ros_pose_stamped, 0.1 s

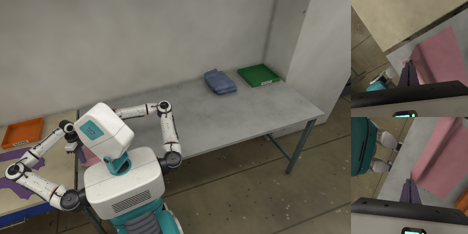R 367 -24 900, -14 1 -99, 96 25 -13, 2. L 396 209 898, -15 2 -99, 88 -45 -14, 2. Base. Camera -590 -53 1936, 70 -25 -67, -40 -91 -8
right_pose: {position: {x: 0.3674, y: -0.0238, z: 0.9001}, orientation: {x: -0.609, y: -0.790, z: 0.037, w: 0.060}}
right_gripper: {position: 0.0020}
left_pose: {position: {x: 0.3962, y: 0.2092, z: 0.8979}, orientation: {x: -0.849, y: -0.524, z: 0.058, w: 0.046}}
left_gripper: {position: 0.0017}
base: {forward: 0.0000, left: 0.0000, turn_left: 0.000}

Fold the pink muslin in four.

right_pose: {position: {x: 0.3778, y: -0.0263, z: 0.9091}, orientation: {x: -0.639, y: -0.764, z: 0.051, w: 0.072}}
right_gripper: {position: 0.0000}
left_pose: {position: {x: 0.4058, y: 0.2087, z: 0.9069}, orientation: {x: -0.826, y: -0.556, z: 0.069, w: 0.060}}
left_gripper: {position: 0.0000}
base: {forward: 0.0002, left: 0.0000, turn_left: 0.000}
